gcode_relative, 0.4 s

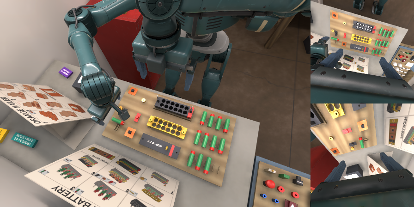R 538 -204 199, -3 -28 -96, 100 -6 -1, 104. L 456 -2 373, 2 0 -100, 0 100 0, 110. Base. Camera 663 97 701, -37 -26 -89, -38 92 -11

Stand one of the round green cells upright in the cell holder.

T1 G91 G1 X0.7 Y1.6 Z-87.8 A0.1 B-0.2 C-0.1 S50.4
T2 G91 G1 X20.1 Y44.0 Z-80.3 A-0.1 B-5.0 C0.0 S66.6
